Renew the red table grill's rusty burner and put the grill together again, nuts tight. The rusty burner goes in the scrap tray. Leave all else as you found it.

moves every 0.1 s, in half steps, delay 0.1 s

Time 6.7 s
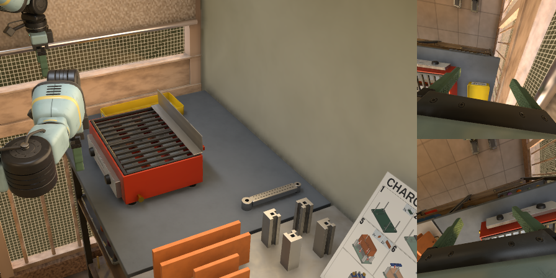C531 R414692538500600500463500593110e413645462 L369672640500600500463500593110e336580580

hold
R503498492
R509494475
R518488449
R525482426
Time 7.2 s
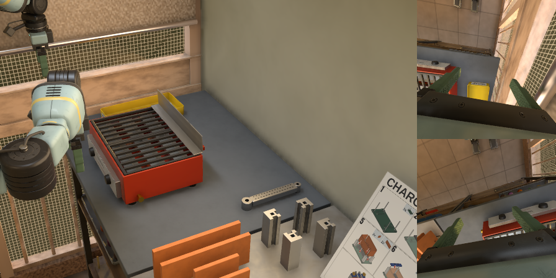C531 R415691534500600500463500593110e414645460 L369672640500600500463500593110e336580580

R531476409
R532474403
R532476403
R532476403
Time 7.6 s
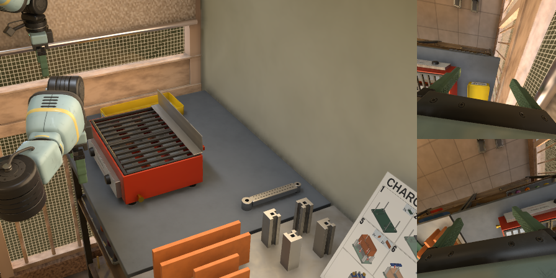C531 R422686515500600500463500593110e413644442 L369672640501600500463500593110e336580580

R534476403
R534476403
R532478405e470490427
R532478407e467486430
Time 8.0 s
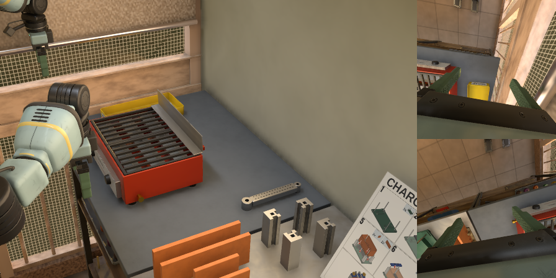C531 R429681494500600500463500593110e408643425 L369672640501600500463500593110e336580580

R526480422
R519486445
R510494470
hold
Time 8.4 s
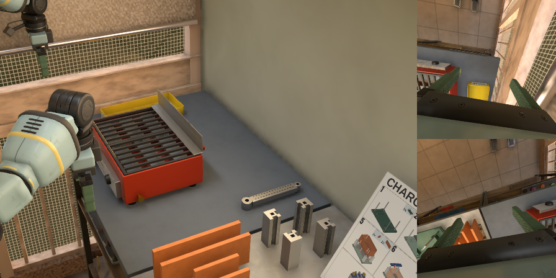C531 R434678479500600500463500593110e402641413 L369672640500600500463500593110e336580580

hold
R500500500
B501499500
B505495500
B510491500
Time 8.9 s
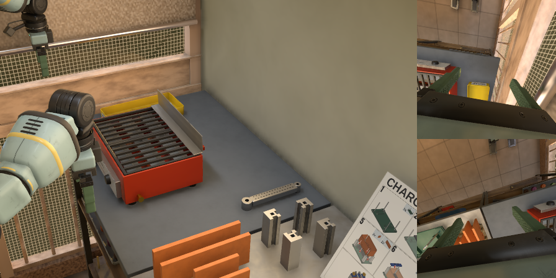C531 R434677479500600500463500593110e402641412 L369672640501600500463500593110e336580580

B516486500
B521481499
B526477499
B529474499
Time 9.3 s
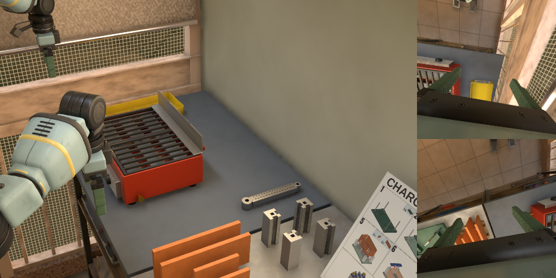C531 R441677476500600500463500593110e409641409 L376672637501600500463500593110e344580577

B533470500
B535467500
B538465499
B540464499
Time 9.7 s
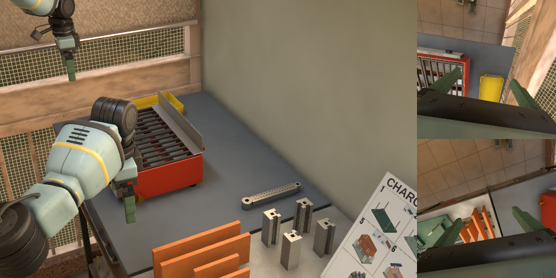C531 R459677469500600500463500593110e427641402 L394672630501600500463500593110e361580570

B542463499
B542462499
B542462499
B541463500
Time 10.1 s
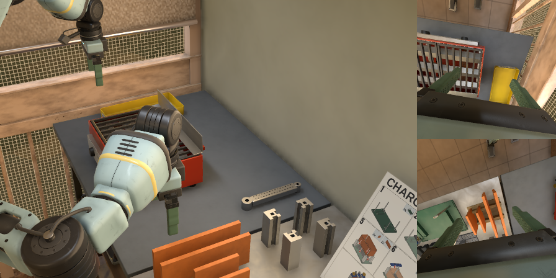C531 R482677461500600500464500593110e449641394 L417672622500600500463500593110e384580562

B539465500
B537466499
B534469499
B531472499
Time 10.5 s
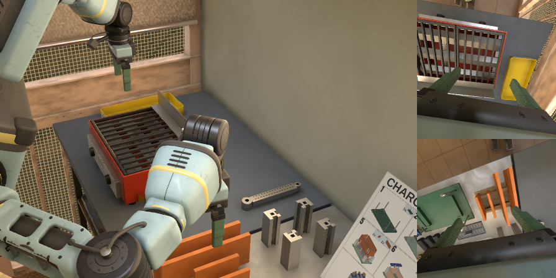C531 R503677452500600500464500593110e470641386 L439672614500600500464500593110e406580554

B527475499
B523479500
B519483500
B514488500
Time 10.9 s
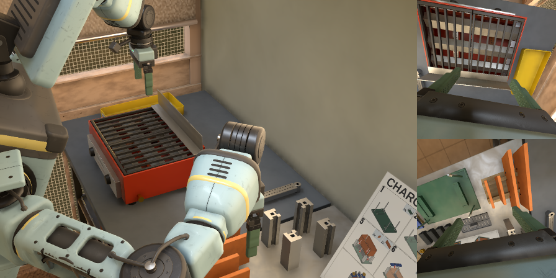C531 R519678446500600500464500593110e485641380 L455672608500600500464500593110e421580548

B509492500
hold
hold
hold
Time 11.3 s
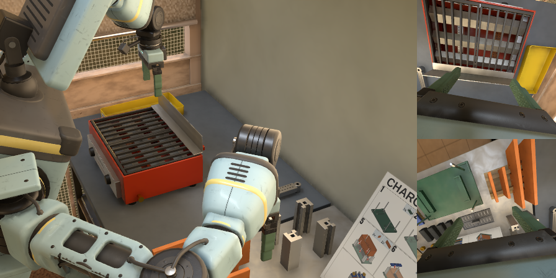C531 R524678444500600500464500593110e491641378 L460672606500600500464500593110e427580546

L500498502
L507494507500496498500
L512486519501492494500
L519474534503486490500
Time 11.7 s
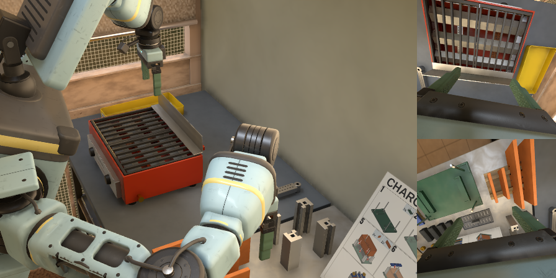C531 R523677444500600500464500593110e490641378 L460671607501600500463500593110e426580547

L525460549504482485500
L532446562504478481500e503506522
L536434572505474479500
L535424580507470477500
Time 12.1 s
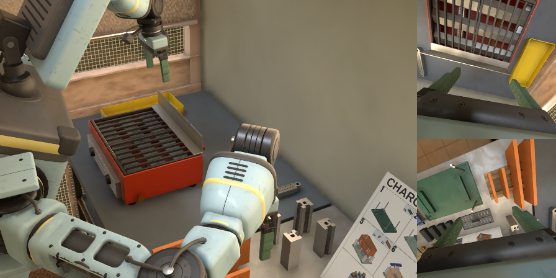C531 R523677444500600500464500593110e490641378 L465663616511599503451503587110e426580551

L531414587507470475500e496506535
L526404589507470473500e499508536
L523398588509472473500e497508537
L519392582509474473500e495508537
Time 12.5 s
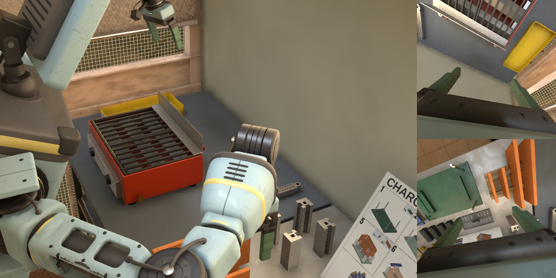C531 R523677444500600500464500593110e491641378 L472645634527596512434509575110e426582558

L513392573509476475500e495510537
L510394563509480477500e493508537
L507402554507484479500e492510535
L505410542508488483500e494510533
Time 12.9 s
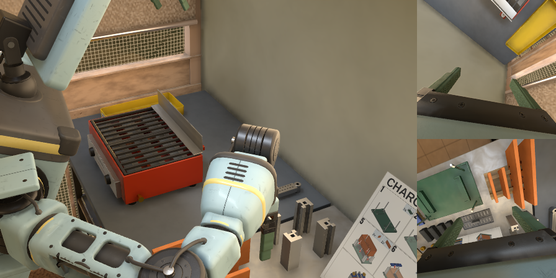C531 R523677444500600500464500593110e491641378 L475622650541588523425518563110e424584566

L506422531508490487500e494510529
L507434521507492489500e493508525
L506446513505494491500e495508521
L505458507503496494500e496506517
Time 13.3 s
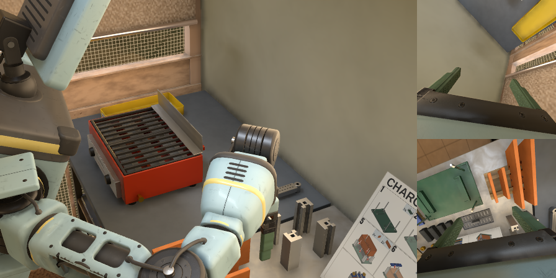C531 R523677444500600500464500593110e491641378 L476604657547582531422523558110e423586573

L505470505503498496500e496506515
L504480503e497504510
L502490502
L500494500
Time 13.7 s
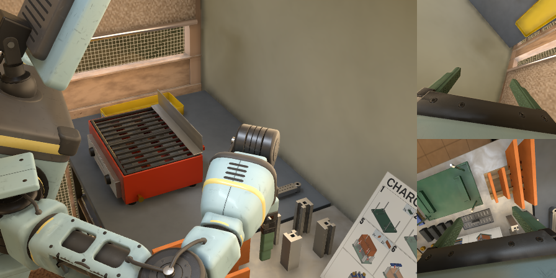C531 R523677444500600500464500593110e491641378 L477597659549580534422524557110e422587576

hold
hold
hold
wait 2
Le508508499
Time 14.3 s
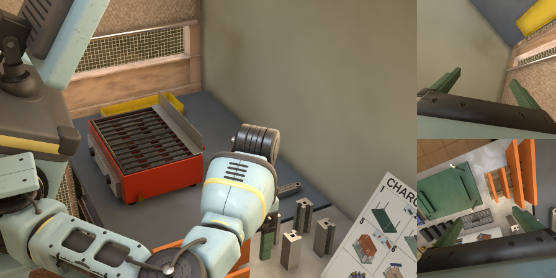C531 R523677444500600500464500593110e490641378 L477597659549580534422524557110e422587577

Le516518500
L500500502e519522504
Le519522504
Le515522506
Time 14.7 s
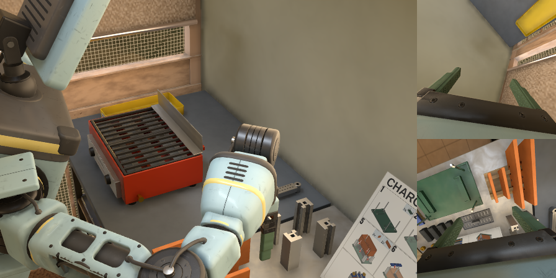C531 R524677444500600500464500593110e490640378 L477597659549580534422524557110e425590577

L500498500e517530508
L502500500502500500500e517526508
L500498500e513522508
Le512524513
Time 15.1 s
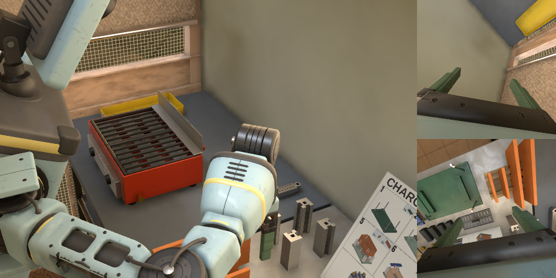C531 R523678444500600500464500593110e490640378 L477597659549580534422524557110e428595579

Le508522515
Le506522515
L502500500500500498500e506522517
L502498500e502522518
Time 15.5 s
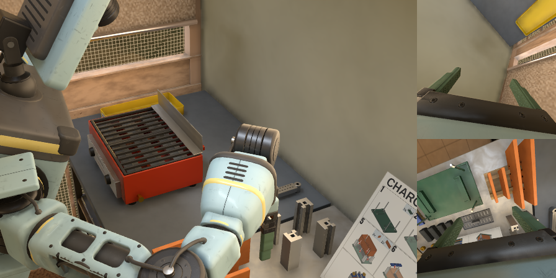C531 R523677444500600500464500593110e491641378 L477597659549580534421524557110e430600581

Le500520518
L500500500e499520520
Le497518521
L502500500e495518523
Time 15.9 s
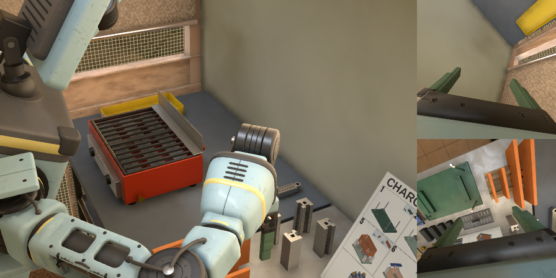C531 R523677444500600500464500593110e491641378 L477597659549580534421524557110e430604585

Le494516519
Le492516519
Le491516521
L500498500e487512522
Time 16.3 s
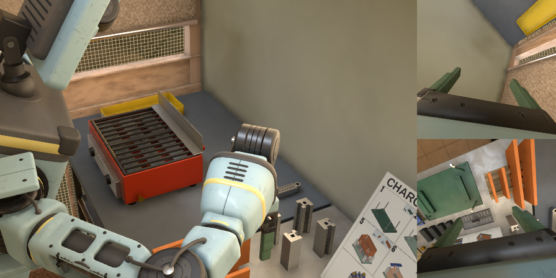C531 R523677444500600500464500593110e490641378 L477597659549580534421524557110e429608590

L502498500500502500500e486512518
Le486512518
L500500500e484512518
Le488510514
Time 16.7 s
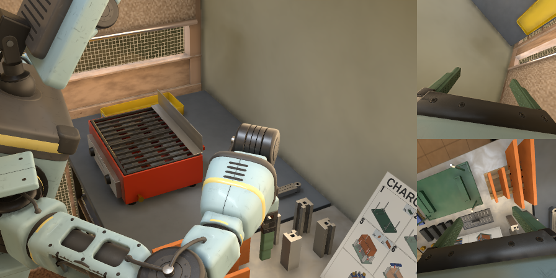C531 R523677444500600500464500593110e490640378 L477597659549580534421524557110e426610594

hold
hold
L502502498
hold
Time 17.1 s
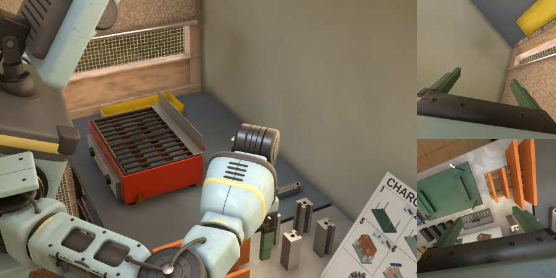C531 R523677444500600500464500593110e490640378 L477597659549580534421524557110e425611596

hold
L498498502502500500500
L496492502502500498500
L494486503503498496500
L491476505505496493500e493498505
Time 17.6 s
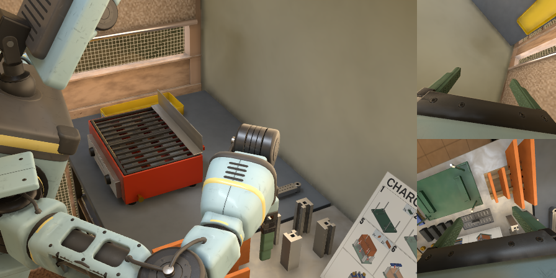C531 R523677444500600500464500593110e490640378 L477596659550580534422524557110e425611596

L487468506509494491500e488504514
L481458507511494489500e486502514
L478452505512494486500e486502514
L480446501514494486500e485500512
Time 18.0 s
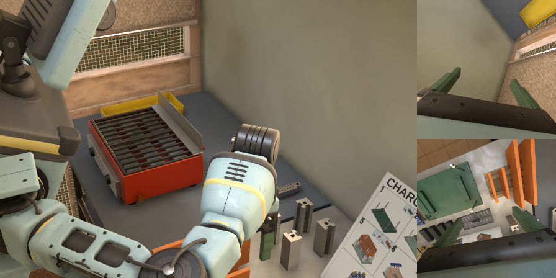C531 R523677444500600500464500593110e490641378 L474590660553574541421526556110e423612598

L481444494516494486500e484504514
L482436488518496486500e478502515
L483440480521500487500e474504519
L488444471523502487500e473504524
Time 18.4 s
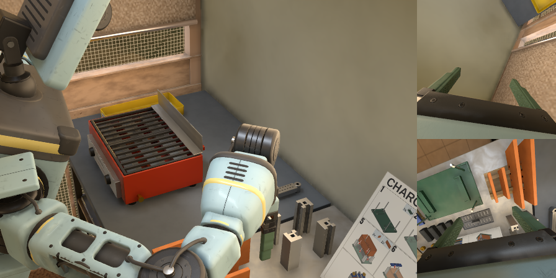C531 R523677444500600500464500593110e490640378 L470577659558563552421528555110e419612601

L497452460523504489500e473508524
L506462451521506493500e471506522
L513476444520510497500e467504522
L520494437518514502500e467508522
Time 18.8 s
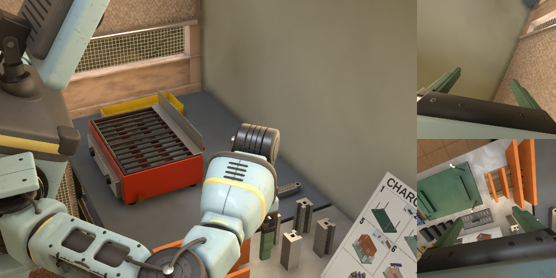C531 R523677444500600500464500593110e490640378 L468567651564549560425524561110e413613606

L527516432517516508500e470512520
L535542427514518512500e465516523
L539566426510520517500e463514523
L535588427505520522500e464512521
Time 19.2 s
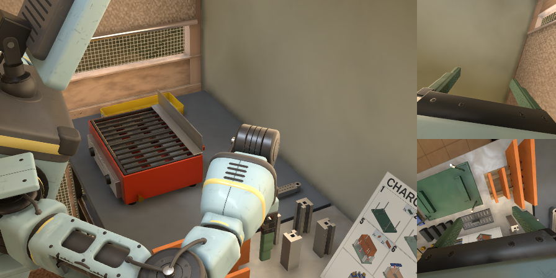C531 R523678444500600500464500593110e491641378 L474569637568544559431512571110e406615610

L529614430500522528500e462518521
L520632433494520533500e462516519
L508646438489518536500e462514517
L494658440485516538500e464520517
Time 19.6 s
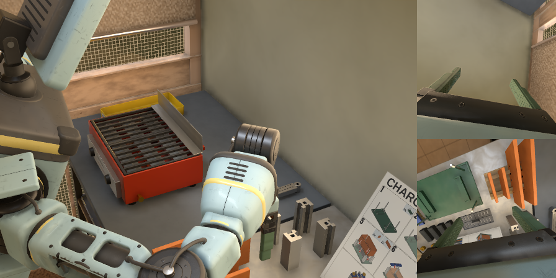C531 R523677444500600500464500593110e491641378 L480592622566556549441499581110e398619615

L479662444481514541500e462518515
L465664446479512541500e463516513
L451654448477508541500e461518513
L441646449475506542500e469518510
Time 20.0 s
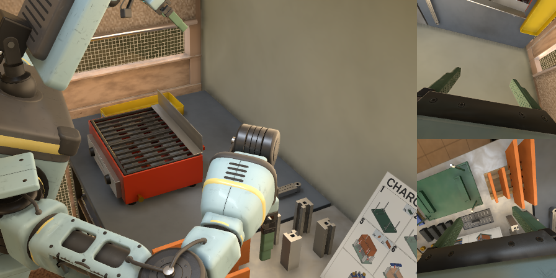C531 R523677444500600500464500593110e491641378 L477626610551578535451494587110e389623618

L433634450475504540500e471516508
L429620451477502537500e473518508
L428602455478500535500e476514505
L430586459480500531500e478516505
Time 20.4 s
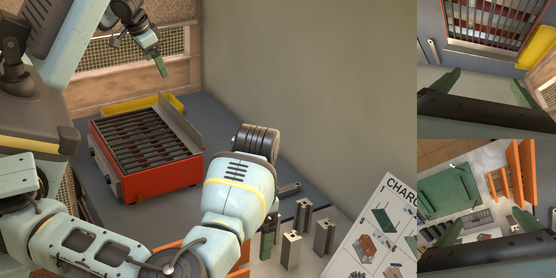C531 R523677444500600500464500593110e491641378 L463655598527594518455496589110e382627620

L435570462481498527500e478510503
L443556467483498524500e484506502
L454542474486498520500e488506502
L465528480492500513500
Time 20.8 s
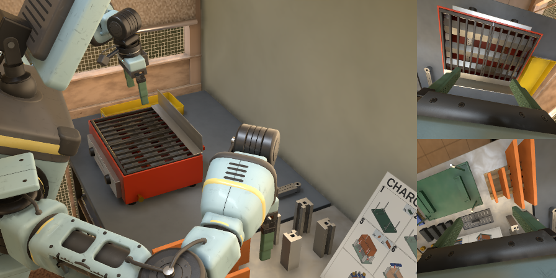C531 R523677444500600500464500593110e491641378 L449671590507600505455499589110e378629621

L478518487495500509500
L489508493
hold
L500500502
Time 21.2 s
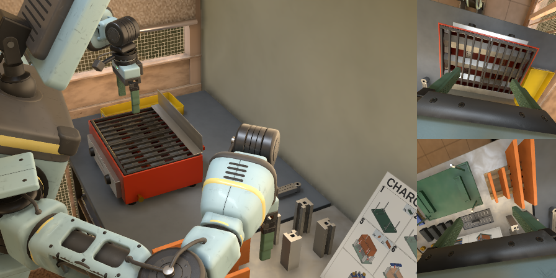C531 R523677444500600500464500593110e490641378 L444676587500600500454500589110e376630621

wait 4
L502500500
hold
hold
hold
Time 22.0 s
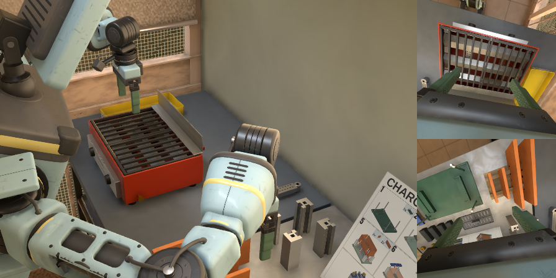C531 R523677444500600500464500593110e491641378 L444676587500600500454500589110e376630621

R500498500 L500498500
Re502506500 Le502504500
R500498500e504512501 L500498500e502512502
Re506520503 L500498500e504522501
R500494500e506522503 Le506524501
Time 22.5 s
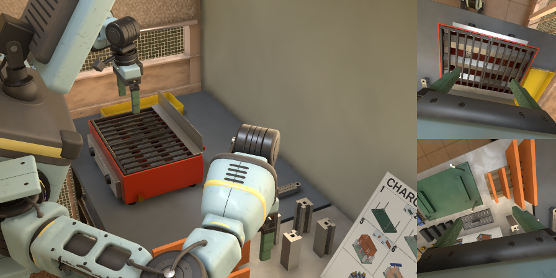C531 R523677444500600500464500593110e491642378 L444675587500600500454500589110e377632622

Re509528505 Le508530501
Re509526507 Le508528501
Re509528507 Le508530501
R500498500e509526507 L500498500e508528501
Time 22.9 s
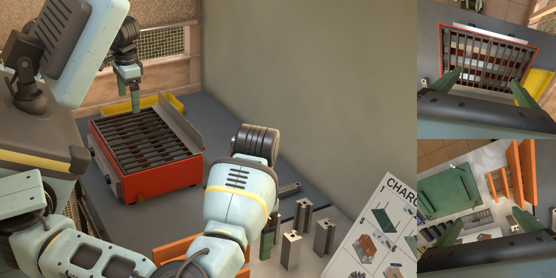C531 R523677444500600500464500593110e493647379 L444675587500600500455500589110e378638622

Re509526507 Le510528501
Re507522507 L500502500e510524499
Re507520507 Le508520499
R500502500e505518507 Le508518499
